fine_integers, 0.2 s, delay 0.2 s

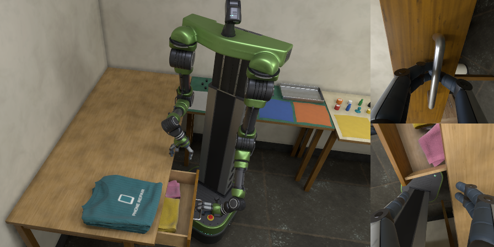R 250 -79 842, 0 0 -100, 33 -94 0, 92, tips 0 -55 146, 12 54 147, -12 54 147. L 386 137 656, 48 -87 -11, -5 9 -99, 0, tips 0 2 141, 12 -1 142, -12 -2 142. Base. Camera 1240 583 2113, -64 -42 -65, -58 81 5
25021,-7905,84201,-30950,-5236,25,9160,0,-5481,14585,1151,5421,14682,-1152,5357,14659,38587,13725,65647,-5339,20478,-18426,0,0,213,14059,1151,-139,14218,-1151,-235,14224,0,0,0

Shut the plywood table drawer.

25060,-7918,84190,-30940,-5233,38,9210,0,-5454,14580,1152,5460,14678,-1151,5396,14655,41203,9664,65722,-5385,20408,-18396,0,0,-1028,13344,1152,657,13828,-1152,571,13832,-17,16,2
